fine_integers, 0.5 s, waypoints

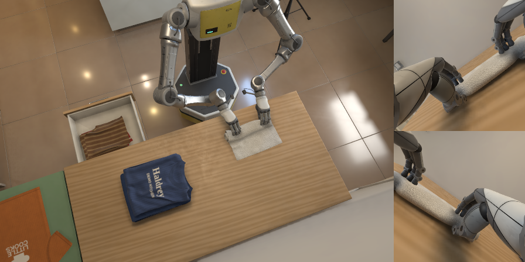R 619 -55 830, 60 9 -80, 79 9 60, 32, tips 15 26 134, 25 75 135, 7 75 135, -11 73 131. L 614 115 830, 59 -8 -80, -80 9 -60, 32, tips 15 -26 134, 25 -75 135, 6 -75 135, -11 -73 131. Base. Camera 1081 -469 2459, -31 11 -94, 33 94 0
61923,-5513,83007,17542,19801,6800,3199,1464,2649,13373,2479,7451,13513,670,7485,13495,-1129,7345,13139,61354,11490,82953,-17628,19769,-6698,3212,1461,-2637,13386,2494,-7484,13506,647,-7454,13532,-1097,-7337,13140,0,0,0

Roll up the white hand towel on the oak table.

62000,-5493,82892,17481,19745,6870,704,1650,4189,13105,2400,6494,13335,670,6885,13295,-1127,6783,13141,61434,11503,82924,-17543,19665,-6865,0,1620,-4333,13056,2430,-6426,13347,646,-6754,13332,-1096,-6661,13147,8,-11,1
